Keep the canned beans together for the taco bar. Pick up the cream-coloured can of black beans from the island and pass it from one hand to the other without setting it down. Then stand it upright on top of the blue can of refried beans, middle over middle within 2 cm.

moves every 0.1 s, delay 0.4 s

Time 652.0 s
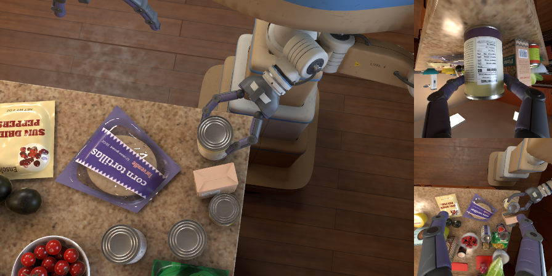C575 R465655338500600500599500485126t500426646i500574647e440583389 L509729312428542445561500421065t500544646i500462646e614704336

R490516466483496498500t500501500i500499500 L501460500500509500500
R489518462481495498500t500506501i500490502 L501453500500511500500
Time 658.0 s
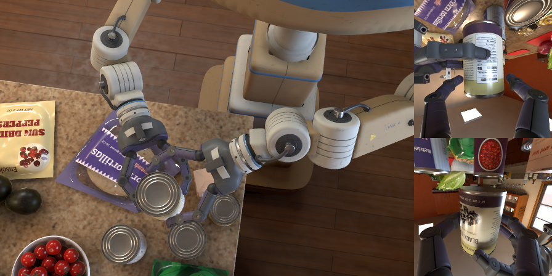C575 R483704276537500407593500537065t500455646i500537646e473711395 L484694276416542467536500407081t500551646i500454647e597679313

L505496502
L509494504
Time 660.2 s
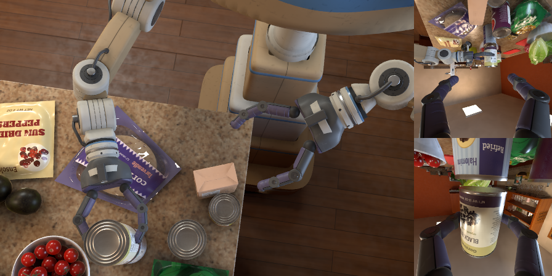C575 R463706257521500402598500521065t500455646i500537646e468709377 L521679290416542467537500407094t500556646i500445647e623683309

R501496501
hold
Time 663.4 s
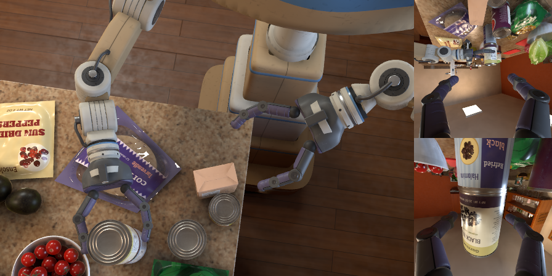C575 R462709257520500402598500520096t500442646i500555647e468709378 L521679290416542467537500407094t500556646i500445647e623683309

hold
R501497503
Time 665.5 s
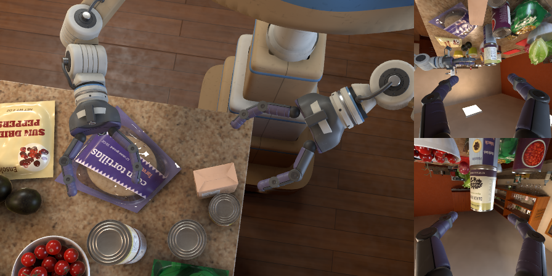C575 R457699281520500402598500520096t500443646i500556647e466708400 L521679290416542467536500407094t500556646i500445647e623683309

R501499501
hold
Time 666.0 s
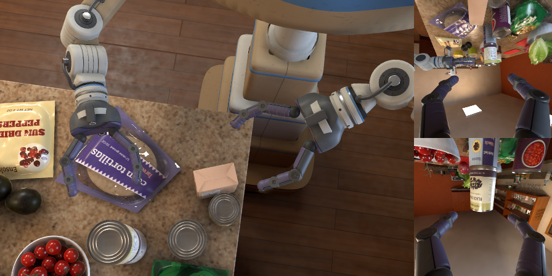C575 R457699281520500402598500520096t500443646i500556647e466708400 L521679290416542467536500407094t500556646i500445647e623683309

done
